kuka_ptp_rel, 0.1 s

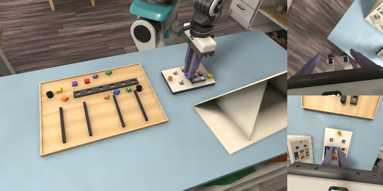R joints 110 -1 129 121 92 47 23, 278 -460 43, 0 0 -100, -68 73 0, 21. L joints 99 12 -87 88 99 -95 77, 441 -1 234, 0 0 -100, 0 -100 0, 128. Torso joints 390. Base. Camera 342 -1037 552, -25 60 -76, 91 41 3

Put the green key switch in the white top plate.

R: PTP_REL {A1 1.17, A2 0.23, A3 -1.84, A4 0.71, A5 -1.71, A6 1.03, A7 1.73}
L: PTP_REL {A1 0.01, A2 -0.11, A3 -0.01, A4 -0.12, A5 0.00, A6 -0.02, A7 -0.01}
